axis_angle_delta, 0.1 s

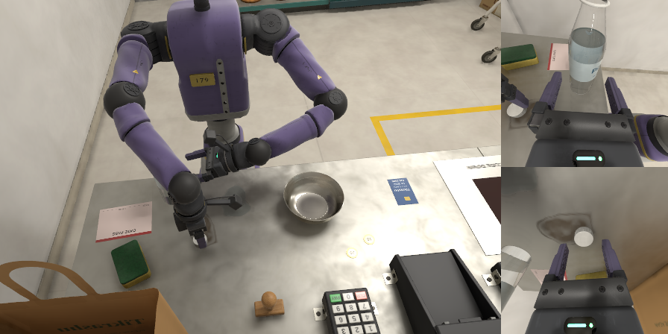R 451 -56 47, 0 0 -100, 97 25 0, 52. L 307 -71 117, -5 -97 -26, -100 5 0, 68. Camera 869 67 766, -64 2 -76, 8 100 -5

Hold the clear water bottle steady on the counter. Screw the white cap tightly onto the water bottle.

right position: -0.1 -0.2 -2.2; rotation: 0.05 -0.99 0.10 0.1
left position: -0.3 -2.9 -0.1; rotation: 0.20 0.71 -0.67 0.8
